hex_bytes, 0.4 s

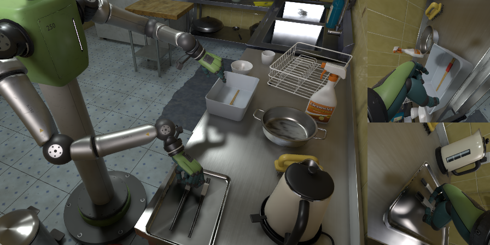R 5 752 523, -13 91 -40, 94 -2 -34, 5, tips 18 32 107, 18 60 108, 6 45 64, -10 43 56, -22 42 51. L 139 616 1021, 31 87 39, -79 1 62, 49, tips 15 -3 124, 15 -91 126, 6 -43 74, -10 -40 66, -21 -39 59. Camera 1564, -1 65 76, 100 2 0

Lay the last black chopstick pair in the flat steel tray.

8317FB877800800800FFF8008008008008008008008008008008008008008008008008008008008008007B1800800800800800800800800800800800800800800800
